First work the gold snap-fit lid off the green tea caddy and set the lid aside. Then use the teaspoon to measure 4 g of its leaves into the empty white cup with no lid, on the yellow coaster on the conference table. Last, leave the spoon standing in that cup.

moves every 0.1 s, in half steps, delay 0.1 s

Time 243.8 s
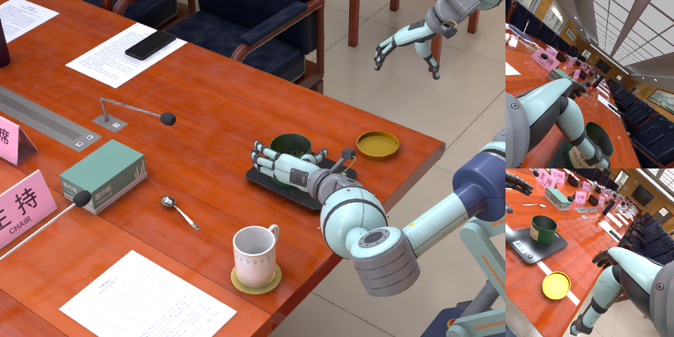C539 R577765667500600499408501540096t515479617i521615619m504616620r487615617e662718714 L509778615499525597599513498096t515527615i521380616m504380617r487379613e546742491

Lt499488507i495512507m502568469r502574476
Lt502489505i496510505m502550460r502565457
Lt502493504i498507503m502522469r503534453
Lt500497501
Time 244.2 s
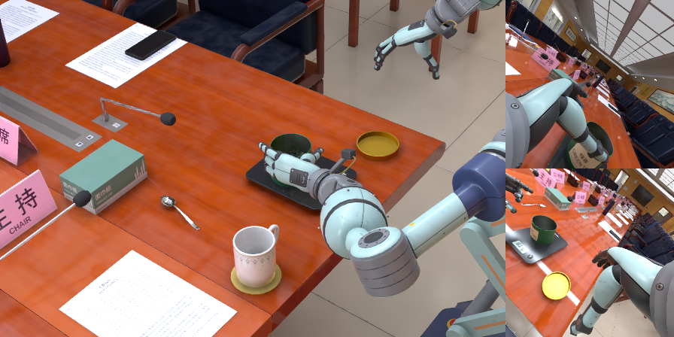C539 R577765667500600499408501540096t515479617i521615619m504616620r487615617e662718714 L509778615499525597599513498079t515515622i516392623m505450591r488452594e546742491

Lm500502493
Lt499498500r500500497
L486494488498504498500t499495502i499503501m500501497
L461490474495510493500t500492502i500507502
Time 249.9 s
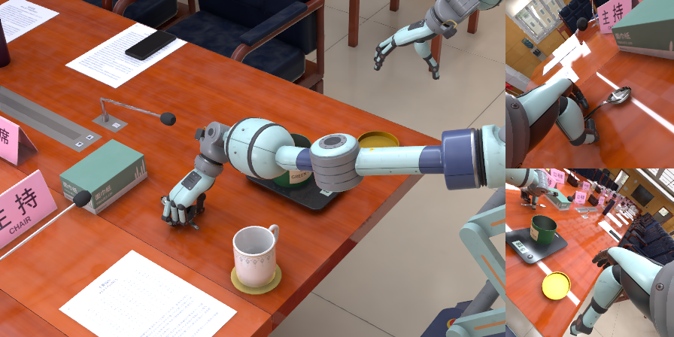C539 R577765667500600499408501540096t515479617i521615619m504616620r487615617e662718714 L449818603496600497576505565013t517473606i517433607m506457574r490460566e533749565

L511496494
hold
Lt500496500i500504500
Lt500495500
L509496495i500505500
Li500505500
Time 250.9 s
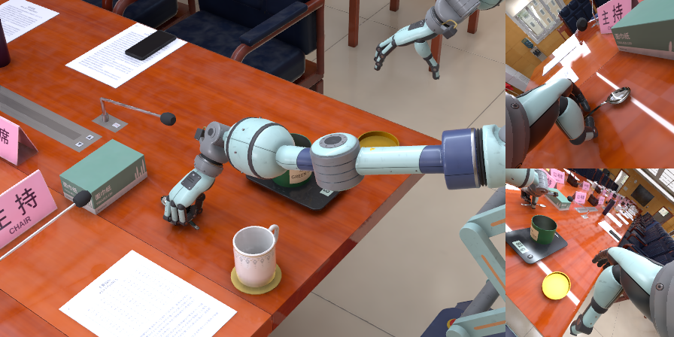C539 R577765667500600499408501540096t515479617i521615619m504616620r487615617e662718714 L449818603496600497576505565003t517467606i519441608m506457574r490460566e533749566

Lt500496500i500505500
Li501505500
Lt500501500i500501500
L511498494t500498499i500503498m500500499r500500498
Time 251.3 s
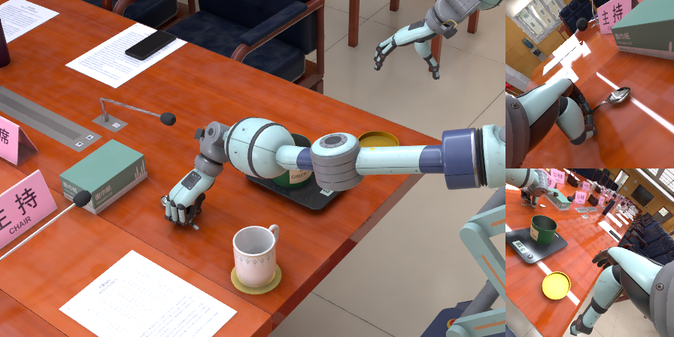C539 R577765667500600499408501540096t515479617i521615619m504616620r487615617e662718714 L449818603496600497576505565000t518465606i519446608m506457574r490460566e533749566

Lt501496497i501504496m500500497r500500497
Li501504497
Lt501494498i501505498m500500497r500500497
Lm500500497r500500497
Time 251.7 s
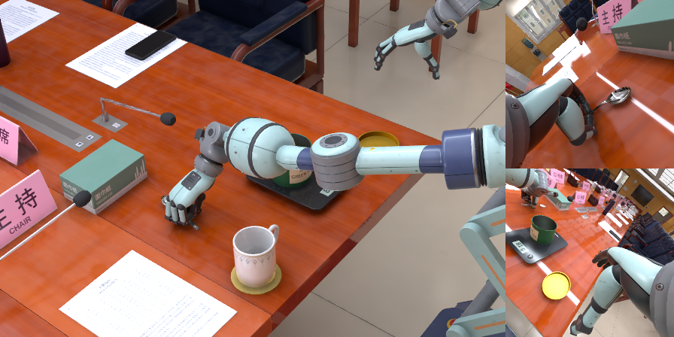C539 R577765667500600499408501540096t515479617i521615619m504616620r487615617e662718714 L449819603496600497576505565000t518465605i519447607m506457572r490460564e533750566

Lm500500497
L513492494m500500497r500500497
L511484494
L509476493m500500497r500499497
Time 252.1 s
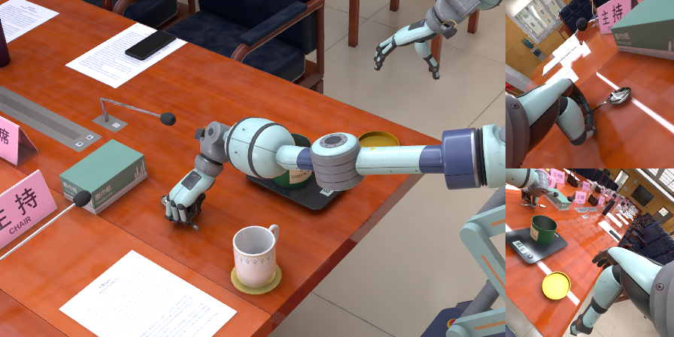C539 R577765667500600499408501540096t515479617i521615619m504616620r487615617e662718714 L449818603496600497576505565000t518464606i519447608m507457568r490460560e533749566

L511474494
L513462494t500498499m500499497r500499499
L515442496
L517424495t500497499m500499500r500499500
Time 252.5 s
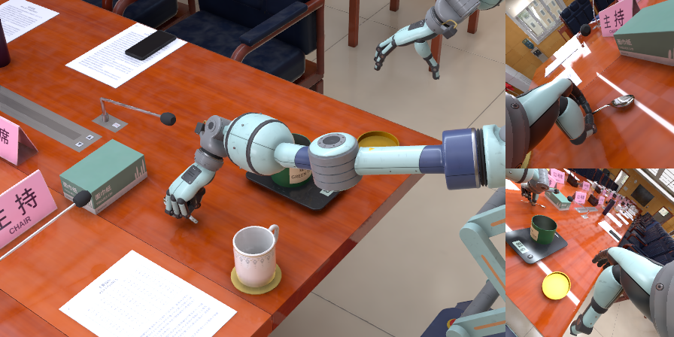C539 R577765667500600499408501540096t515479617i521615619m504616620r487615617e662718714 L449814603496600497576505565000t518463605i519448608m507457566r490459558e531747562

L517418495
L517420495
L515428496
L512450496500500500500e502480524
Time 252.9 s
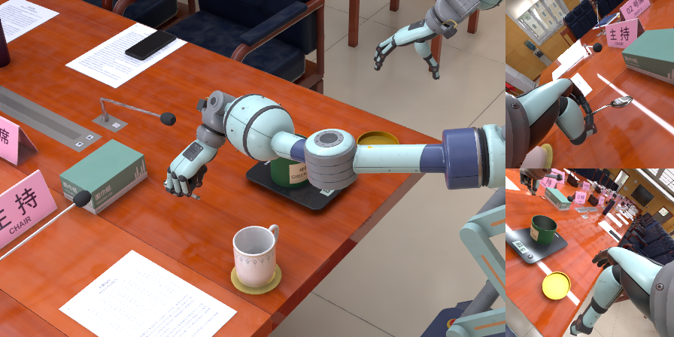C539 R577765667500600499408501540096t515479617i521615619m504616620r487615617e662718714 L451798603496600497576506564000t518463606i519448608m507455565r490458558e529739555

L508478497e505490530
hold
hold
L506494499498502500500m500501501r500500501
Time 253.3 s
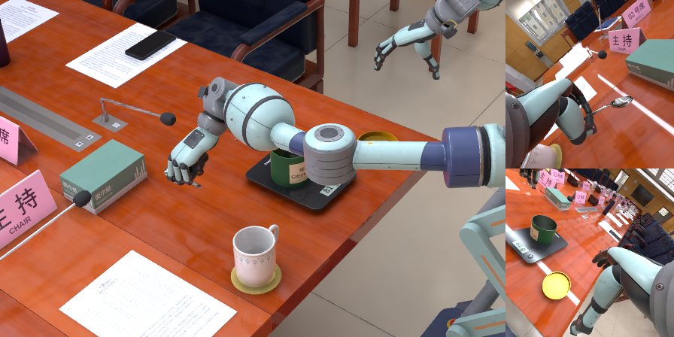C539 R577765667501600499408501540096t515479617i521615619m504616620r487615617e662718714 L453790603495600497576506564000t518463606i519448608m507455565r490458558e528735553

L515478506492512501500
L525460514485522504500
L531448519479526505500
L534446521475528506500
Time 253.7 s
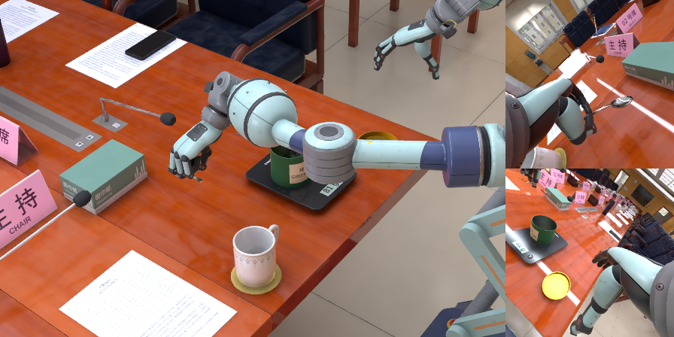C539 R577765667500600499408501540096t515479617i521615619m504616620r487615617e662718714 L455786605493599491582511557000t518463606i519448608m507456566r490458558e528733552

L534448521474532504500
L535454519476532504500
L537462518479532505500
L540470520481532505500
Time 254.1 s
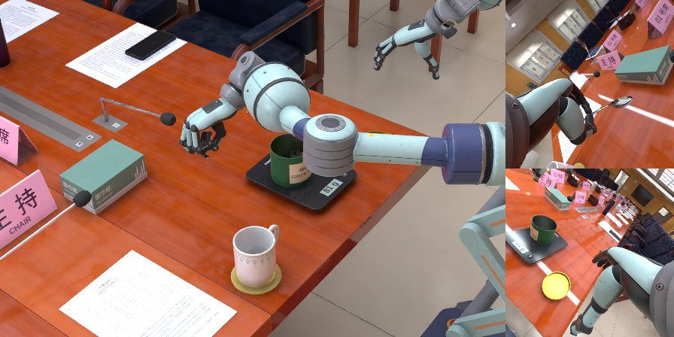C539 R577765667500600499408501540096t515479617i521615619m504616620r487615617e662718714 L461775609485596475591523533000t518463606i519448608m507456566r490458558e528728551

L540476520481534505500e502486510
L541480518481534505500e501486508
L541484516482534503500e501490506
L543490516482534503500
